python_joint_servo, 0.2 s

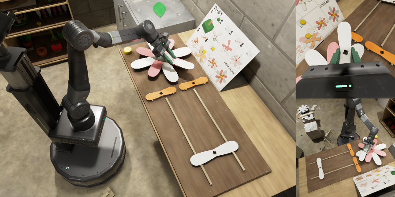R joints -49 24 85 -51 59 -89, 557 280 946, 70 -22 -68, -32 -95 -3, 35. Torso joints 225. Base. Camera 541 -619 1873, -7 56 -83, 99 14 1
arm.servo_j([-0.853, 0.423, 1.491, -0.896, 1.035, -1.545])
arm.gripper.move(0.035)
torso.move(0.225)
base.move(0.000, 0.000, 0.000)

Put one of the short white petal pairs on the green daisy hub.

arm.servo_j([-0.962, 0.496, 1.351, -0.807, 1.271, -1.450])
arm.gripper.move(0.025)
